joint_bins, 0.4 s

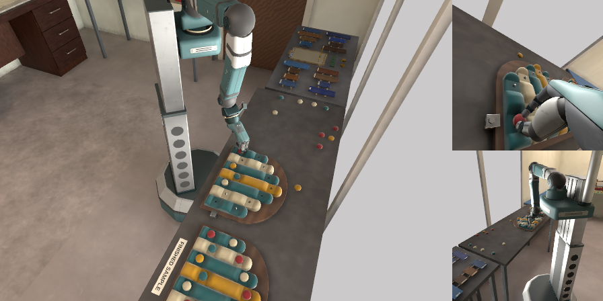R joints 79 74 123 -54 0, 149 -375 49, 0 0 -100, 19 -98 0, 3, tips 15 34 124, 16 59 125, 6 44 71. Torso joints 864. Base. Camera -189 -1177 997, 21 64 -74, 96 -29 2

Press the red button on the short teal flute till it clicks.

126 109 145 129 128 54 127 111 130 127 145 130 128 128 130 128 128 128 128
